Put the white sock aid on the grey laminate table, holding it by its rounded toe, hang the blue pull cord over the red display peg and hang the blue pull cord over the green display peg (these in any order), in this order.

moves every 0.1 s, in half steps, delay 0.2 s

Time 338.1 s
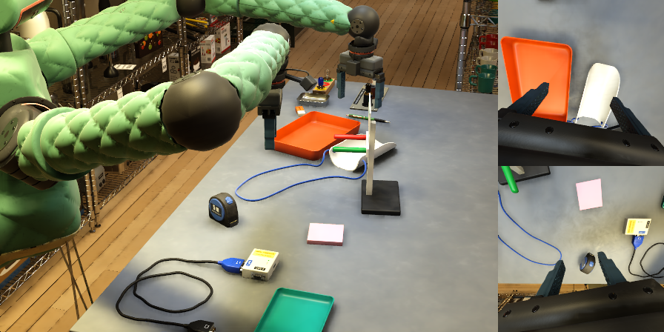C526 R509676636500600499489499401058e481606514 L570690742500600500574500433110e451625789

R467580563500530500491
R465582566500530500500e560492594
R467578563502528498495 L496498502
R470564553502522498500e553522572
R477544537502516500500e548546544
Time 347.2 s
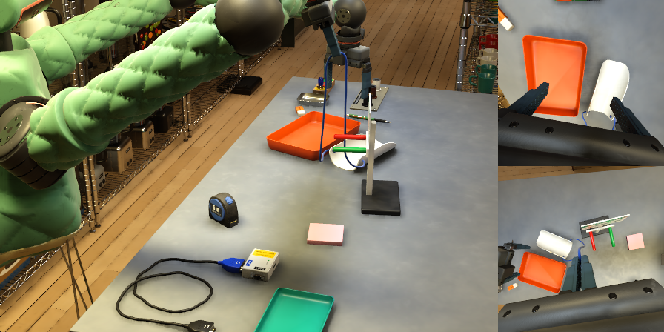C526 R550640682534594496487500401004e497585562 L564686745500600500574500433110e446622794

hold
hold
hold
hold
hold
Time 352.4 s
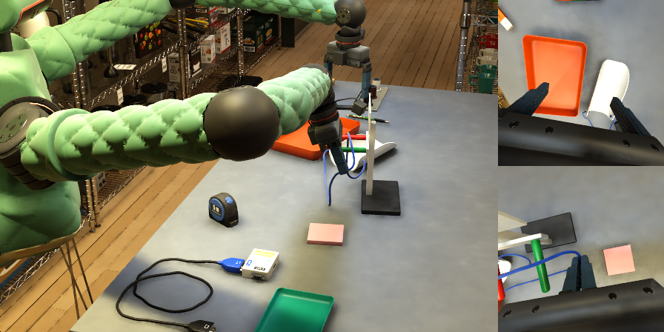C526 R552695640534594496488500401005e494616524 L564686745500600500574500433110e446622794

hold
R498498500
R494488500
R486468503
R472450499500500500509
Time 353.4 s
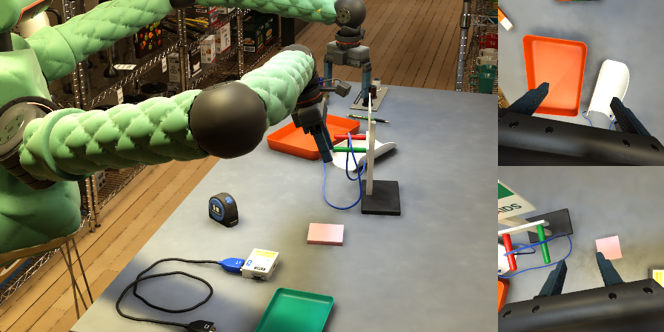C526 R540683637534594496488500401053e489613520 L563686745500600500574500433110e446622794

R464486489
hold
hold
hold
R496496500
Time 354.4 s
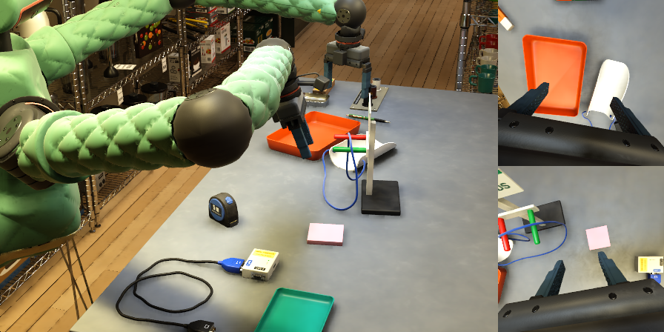C526 R531679633534594496488500401060e484613513 L563686745500600500574500433110e446622794

hold
hold
hold
hold
hold
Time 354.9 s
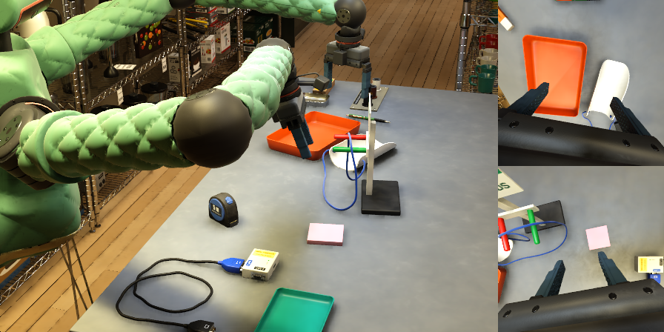C526 R531679633534594496488500401060e484614513 L563686745500600500574500433110e446622794

hold
hold
hold
hold
R496496502
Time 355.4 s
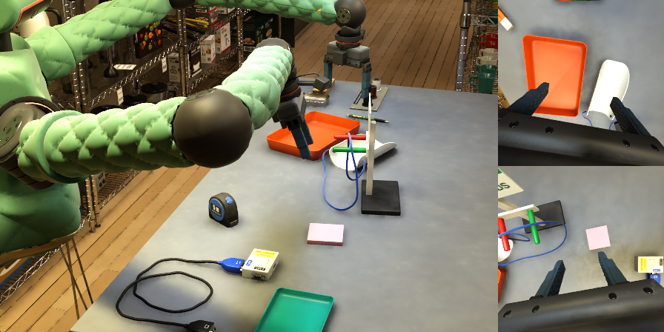C526 R531679633534594496488500401060e484614513 L563686745500600500574500433110e446622794

hold
hold
hold
hold
hold
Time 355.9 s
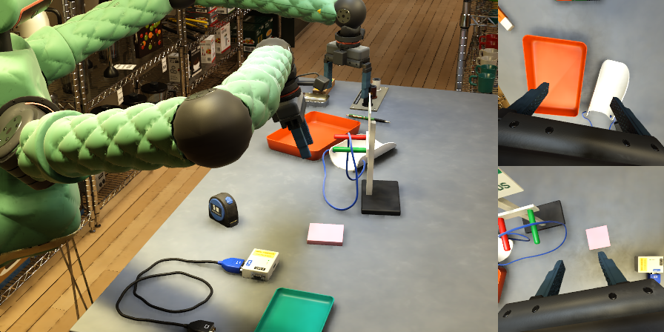C526 R531679633534594496488500401060e484613513 L564686745500600500574500433110e446622794

done
